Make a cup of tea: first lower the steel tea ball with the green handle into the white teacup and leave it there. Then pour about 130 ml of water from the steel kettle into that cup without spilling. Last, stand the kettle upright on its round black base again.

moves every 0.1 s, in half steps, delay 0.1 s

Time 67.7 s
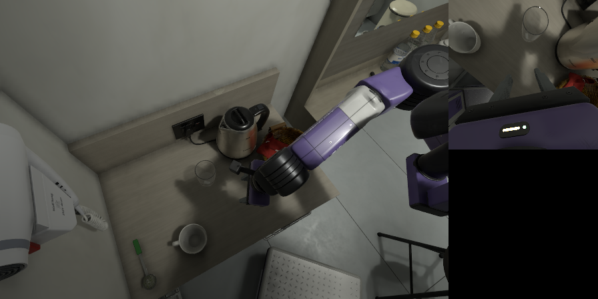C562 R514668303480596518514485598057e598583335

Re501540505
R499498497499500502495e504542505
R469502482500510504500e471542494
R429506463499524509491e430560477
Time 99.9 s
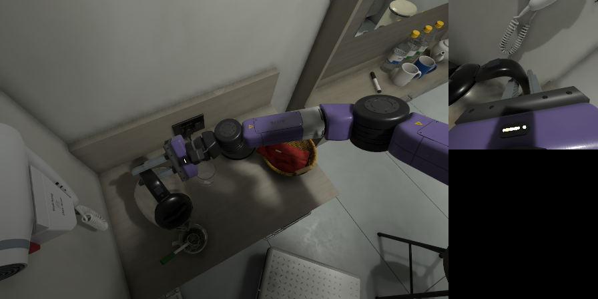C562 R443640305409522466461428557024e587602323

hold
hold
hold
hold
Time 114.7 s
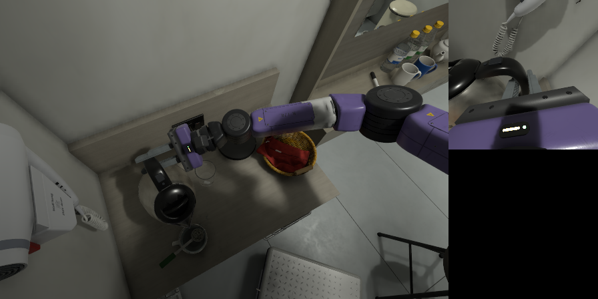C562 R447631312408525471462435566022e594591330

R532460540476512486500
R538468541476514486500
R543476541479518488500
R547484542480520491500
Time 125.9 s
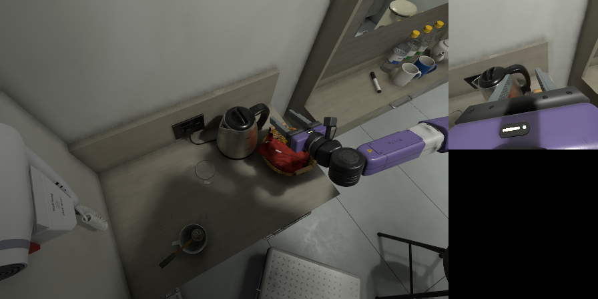C562 R549649363460537584591503542062e657607324

hold
hold
hold
hold
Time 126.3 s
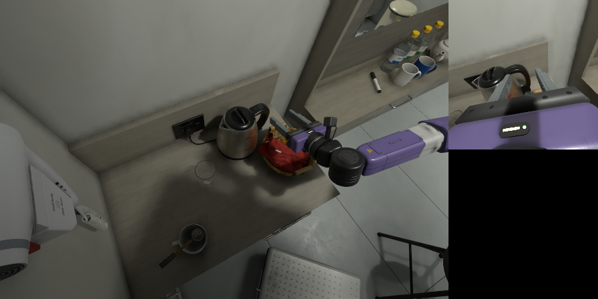C562 R549649363460537584591503542062e657607324

done
